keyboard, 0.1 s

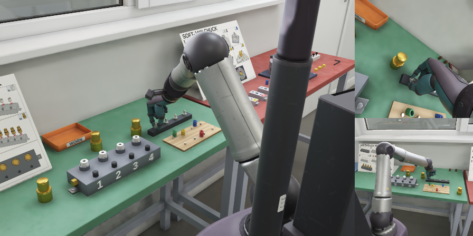R -61 613 1174, 0 100 0, -63 0 78, 5, tips 15 32 124, 15 62 125, 7 44 74, -10 40 66, -21 39 59. Base. Camera 644, 1 44 90, 100 -2 0

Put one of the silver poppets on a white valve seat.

> r2 x5
